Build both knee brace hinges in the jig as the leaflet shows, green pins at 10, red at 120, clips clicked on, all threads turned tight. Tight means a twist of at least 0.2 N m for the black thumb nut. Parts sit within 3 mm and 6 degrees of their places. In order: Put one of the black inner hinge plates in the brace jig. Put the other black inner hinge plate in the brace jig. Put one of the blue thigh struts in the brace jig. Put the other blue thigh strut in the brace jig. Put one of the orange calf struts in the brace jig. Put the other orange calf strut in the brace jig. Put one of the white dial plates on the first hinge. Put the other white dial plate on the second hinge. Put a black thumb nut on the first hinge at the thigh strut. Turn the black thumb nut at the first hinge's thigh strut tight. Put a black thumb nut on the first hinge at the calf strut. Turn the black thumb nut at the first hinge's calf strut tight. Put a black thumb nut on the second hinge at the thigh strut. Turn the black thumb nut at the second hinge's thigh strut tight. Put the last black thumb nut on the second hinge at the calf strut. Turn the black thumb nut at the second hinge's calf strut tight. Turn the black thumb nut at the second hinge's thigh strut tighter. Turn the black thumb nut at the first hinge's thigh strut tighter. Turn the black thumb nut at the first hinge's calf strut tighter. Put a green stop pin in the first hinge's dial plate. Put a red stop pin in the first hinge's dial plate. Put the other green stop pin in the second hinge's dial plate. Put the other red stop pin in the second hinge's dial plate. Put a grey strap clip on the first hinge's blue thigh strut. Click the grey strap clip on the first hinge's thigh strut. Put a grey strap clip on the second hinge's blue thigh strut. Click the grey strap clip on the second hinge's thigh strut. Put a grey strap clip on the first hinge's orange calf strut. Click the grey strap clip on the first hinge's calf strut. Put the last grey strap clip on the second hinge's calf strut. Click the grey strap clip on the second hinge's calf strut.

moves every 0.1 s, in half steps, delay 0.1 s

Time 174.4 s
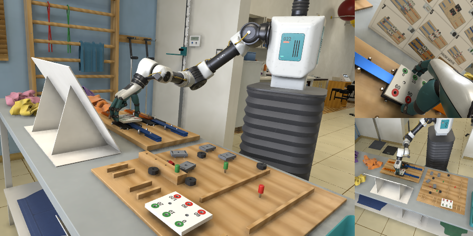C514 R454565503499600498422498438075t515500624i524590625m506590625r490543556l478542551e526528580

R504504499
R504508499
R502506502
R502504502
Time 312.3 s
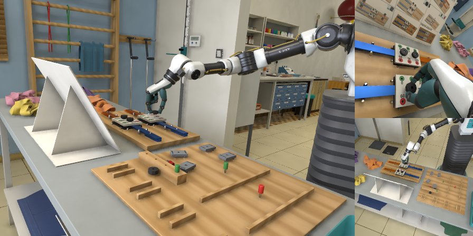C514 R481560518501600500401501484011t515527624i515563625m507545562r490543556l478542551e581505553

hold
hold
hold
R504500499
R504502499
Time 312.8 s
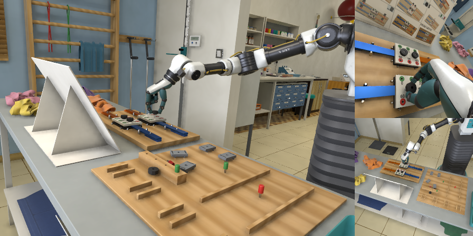C514 R481560518500600500401500484011t515527624i515563625m507545562r490543556l478542551e581505553

R504506499
R504506501
R504506501
R504504501
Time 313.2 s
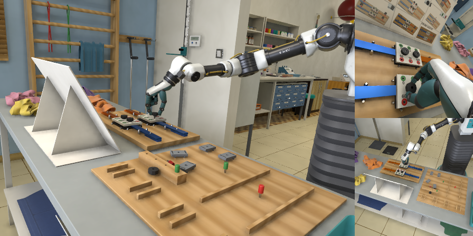C514 R481562518500600500401500484011t515527624i515563625m507545562r490543556l478542551e581507552

R504506501
R504504499
R504500499
hold
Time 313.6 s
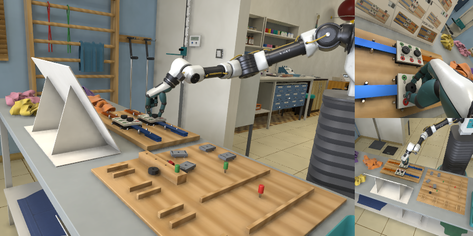C514 R481564518500600500401500484011t516527624i515563625m507545562r490543556l478542551e581508551

R504496501
hold
hold
Rt500512497i501490498
hold
R506496501
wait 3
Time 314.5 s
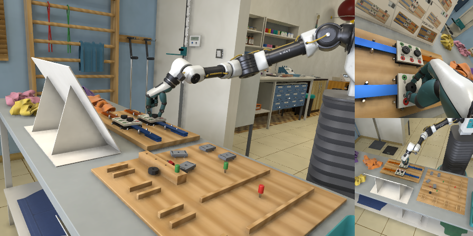C514 R481564518500600500401500484011t515528624i515564626m507545562r490543556l478542551e581508551

Rt501506498i501494498m500500501r500500501l500500501
Rt500496500i500504500m500500502r500499502
Rt498495500i501505500m500500503r500499502l500499502
Rt493497500i507503500r500499502l501499502
Rt487502500i512498500m500500502r500500502
Rt486506500i514494500m500499502r500500502l501500502
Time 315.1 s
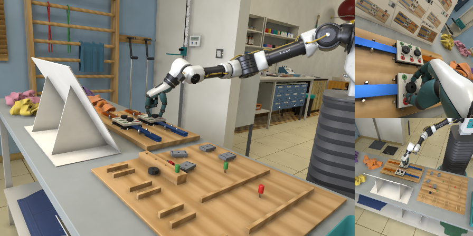C514 R481564518500600500401500484016t508525624i522567626m507545566r490542559l478541554e581508551

R504494499t491508500i509492500
Rt499509500i501491499m500500502r500500501
Rt507512499i495489497r500500501
Rt510512499i493488497
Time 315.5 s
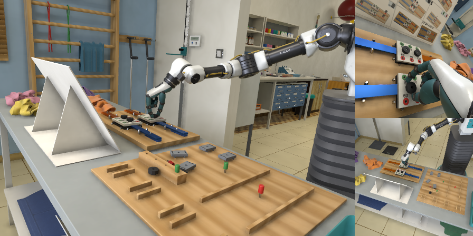C514 R481564518500600500401500484003t500533624i530558625m507544568r490542561l478541555e581508551

Rt510508500i494491498l500500501
Rt510507499
Rt511508498i495491496m500500501r500500501
Rt511508498i494491496
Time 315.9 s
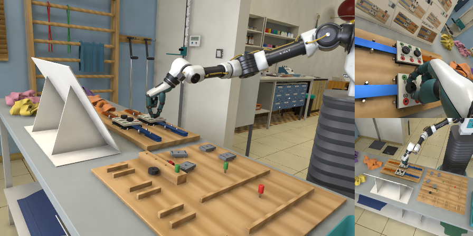C514 R481563518500600500401500484004t503533625i527559626m507544568r490542561l478541556e581508551

Rt512509497
Rt512510497i494490496
Rt512511497i494490496
Rt511512497
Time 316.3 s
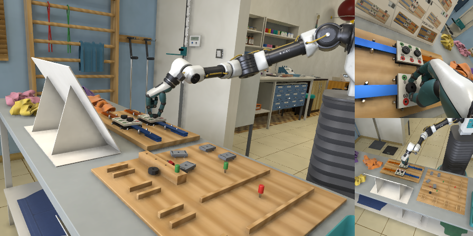C514 R481564518500600500401500484009t508529624i521562626m507544569r490542562l478541556e581508551

Rt510514496
Rt504500499i498501499
Rt502497500i498504500
Rt501496500i500504500
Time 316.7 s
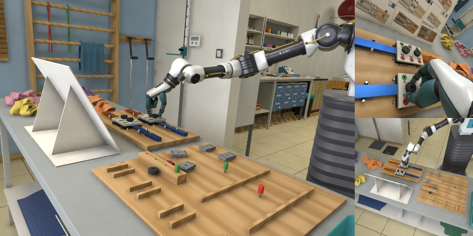C514 R481564518500600500401500484014t514526624i515565626m507544569r490542562l478541556e581508551

Rt496498500i504503500
Rt490501500i510499500
Rt485505500i513495500
Rt488507500i512493500
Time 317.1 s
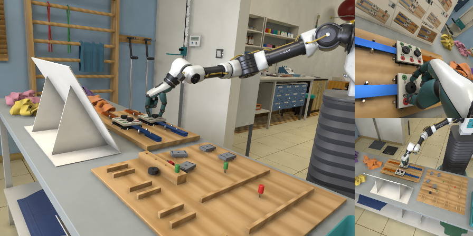C514 R481564518500600500401500484016t508525625i523567626m507544569r490542562l478541556e581508551

Rt496509499i505492499
Rt504511499i497490498
Rt509513499i493487497
Rt511508499i494490497
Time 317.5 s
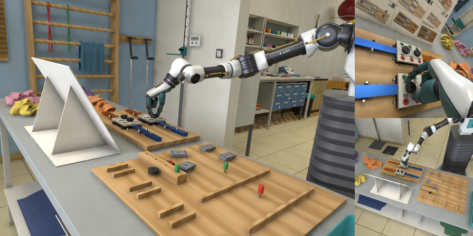C514 R481564518500600500401500484003t501534624i529558626m507544569r490542562l478541556e581508551

hold
Rt510508499i494491497
Rt511508498i494491496
Rt512508498i493491496
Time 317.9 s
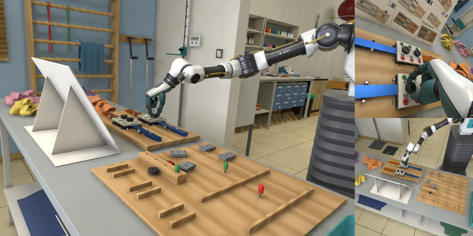C514 R481564518500600500401500484005t503532624i526559626m507544569r490542562l478541556e581508551

Rt513509497i494491496
Rt513511497i494490496
Ri495489496
Rt510513496
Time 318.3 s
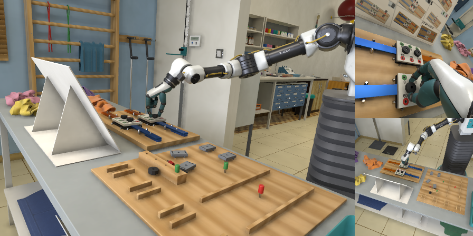C514 R481564518500600500401500484010t510528625i520563626m507544569r490542562l478541556e581508551

Rt504500500i497500500
Rt502497500i498503500
Rt501496500i499504500
Rt499497499i502503499
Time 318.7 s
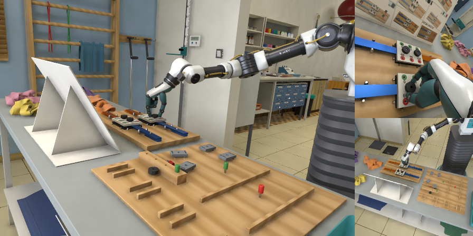C514 R481564518500600500401500484015t514525625i515566626m507544569r490542562l478541556e581508551

Rt493500499i508501499
Rt487504500i513497500
Rt486507500i513493500
Rt492508500i508492500
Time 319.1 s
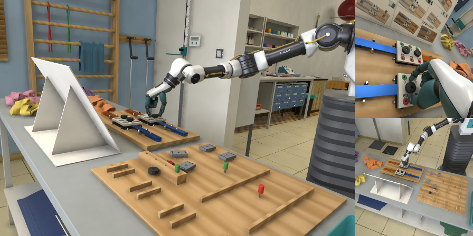C514 R481564518500600500401500484014t504526624i526566626m507544569r490542562l478541556e581508551

Rt501510500i500491499
Rt508512499i494488497
Rt510512498i493487496
Rt511507499i494490497
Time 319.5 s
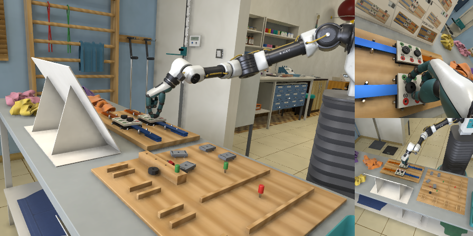C514 R481564518500600500401500484002t501535624i529558626m507544569r490542562l478541556e581508551

Ri494491497
Rt511507499i493491496
Rt511508498i493490496
Rt512509497i494490496
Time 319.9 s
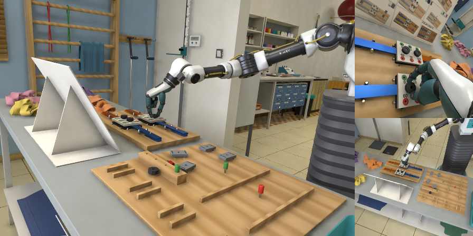C514 R481564518500600500401500484006t505532625i526561626m507544569r490542562l478541556e581508551

Rt511510497i494489496
Rt511512497i495488496
Ri496488496
Rt508513496
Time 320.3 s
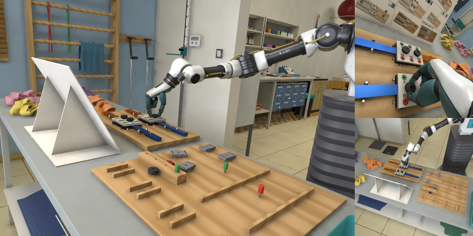C514 R481564518500600500401500484010t512529625i518563626m507544569r490542562l478541556e581508551

Rt502498499i498502499
Rt501495499i499505500
Rt499496500i500504500
Rt494498500i505502500
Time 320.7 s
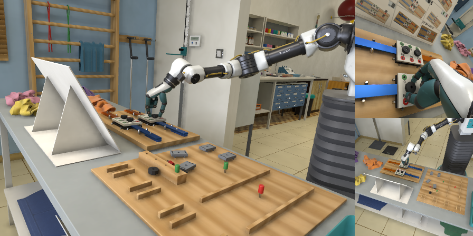C514 R481564518500600500401500484015t515525624i515566626m507544569r490542562l478541556e581508551

R504496501t488502500i511498500
Rt486506500i514494500
Rt489508500i510493500
Rt497509500i503492499
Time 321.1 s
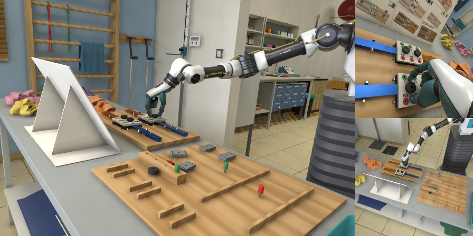C514 R481564518500600500401500484010t500529625i530562626m507544569r490542562l478541556e581508551

Rt505511499i496489498
Rt510512498i493487496
Rt511507499i494490497
Ri494491497
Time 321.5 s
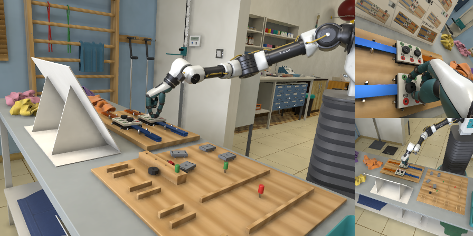C514 R481564518500600500401500484001t502535624i529558626m507544569r490542562l478541556e581508551

Rt510506499i494491497
Rt511507498i494491496
Rt511508498i494491496
Rt511510497i494490496
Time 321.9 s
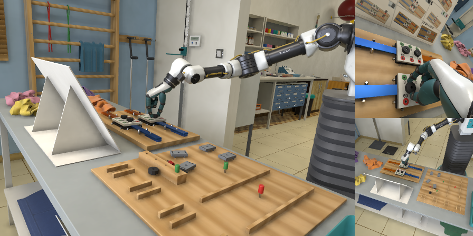C514 R481564518500600500401500484006t505531624i525560626m507544569r490542562l478541556e581508551

Rt511511497i494490496
Rt511512496
hold
Rt503500500i498501500
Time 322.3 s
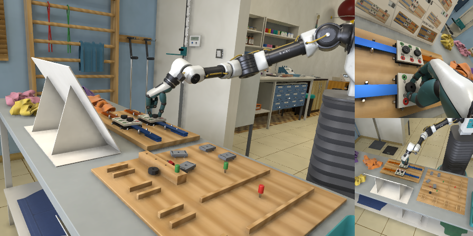C514 R481564518500600500401500484010t513528625i517563626m507544569r490542562l478541556e581508551

Rt501497500i498504500
Rt501496500i499505500
Rt498497500i503503500
Rt491500500i509500500
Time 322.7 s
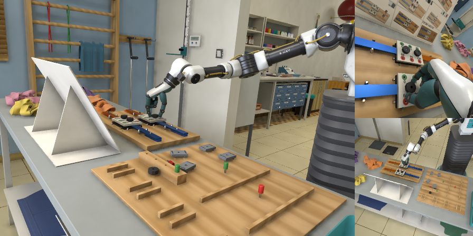C514 R481564518500600500401500484016t515525625i515567626m507544569r490542562l478541556e581508552

Rt486505500i513496500
Rt486508500i512493500
Rt493508499i506492499
Rt503510499i499490498
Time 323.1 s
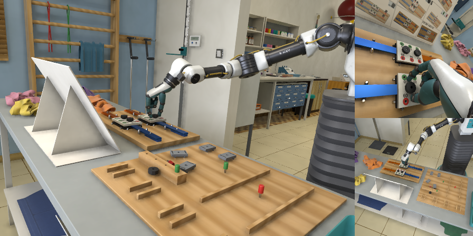C514 R481564518500600500401500484009t499529625i530562626m507544569r490542562l478541556e581508551

Rt509512498i494488497
Rt510511499i493488497
Rt510507499i494491497
Rt511507499
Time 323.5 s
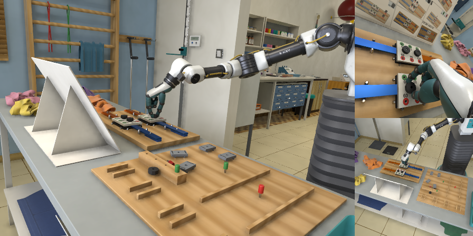C514 R481564518500600500401500484001t502535624i528558626m507544569r490542562l478541556e581508551

Rt511507498i494492496
Rt512508498i494491496
Rt512509497i493491496
Rt512510497i494490496
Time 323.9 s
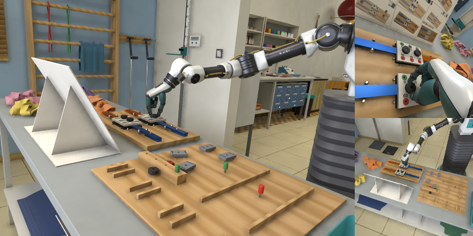C514 R481564518500600500401500484007t506530624i523561626m507544569r490542562l478541556e581508551

Rt512511497i495489496
Ri497488496
Rt509514496
Rt503499499i499503500
